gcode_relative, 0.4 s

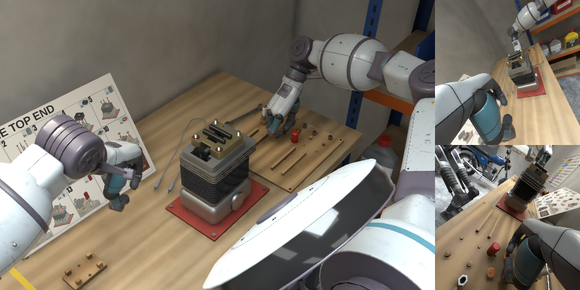R 679 -630 838, 1 0 -100, 1 100 0, 2, tips 24 40 134, 27 71 136, 9 54 81. L 617 -43 1047, 1 0 -100, -49 87 0, 12, tips 24 -35 134, 26 -81 136, 9 -54 93. Base. Camera -30 322 1786, 55 -53 -65, -70 -71 -1

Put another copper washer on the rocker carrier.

T1 G91 G1 X-1.2 Y42.1 Z63.4 A-0.1 B0.1 C-8.6 S0.0
